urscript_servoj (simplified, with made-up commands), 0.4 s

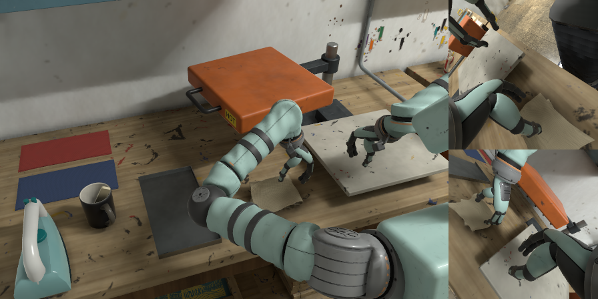R joints 134 53 -97 131 -126 81 -102, 417 -30 153, 0 -1 -100, 98 17 0, 32, tips 13 17 105, 18 61 105, 3 62 105. L joints 74 50 -42 107 128 -116 17, 470 125 82, 0 34 -94, -1 94 34, 56, tips 13 -5 105, 18 -74 105, 3 -74 105. Torso joints 185. Camera -271 556 832, 75 -24 -61, -32 -95 -1
right: servoj([2.3413, 0.9334, -1.6976, 2.2900, -2.2044, 1.4132, -1.7793])
right: rq_move(154)
right: set_thumb([0.013, 0.017, 0.105])
right: set_index([0.018, 0.061, 0.105])
right: set_middle([0.003, 0.062, 0.105])
left: servoj([1.2919, 0.8695, -0.7331, 1.8604, 2.2259, -2.0289, 0.2956])
left: rq_move(79)
left: set_thumb([0.013, -0.005, 0.105])
left: set_index([0.018, -0.074, 0.105])
left: set_middle([0.003, -0.074, 0.105])
set_torso([0.185])

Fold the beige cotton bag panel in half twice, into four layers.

right: servoj([2.3423, 0.9342, -1.6966, 2.2908, -2.2036, 1.4135, -1.7792])
right: rq_move(155)
right: set_middle([0.003, 0.061, 0.105])
left: servoj([1.4769, 0.7437, -0.9531, 1.7243, 2.2528, -2.1878, 0.4506])
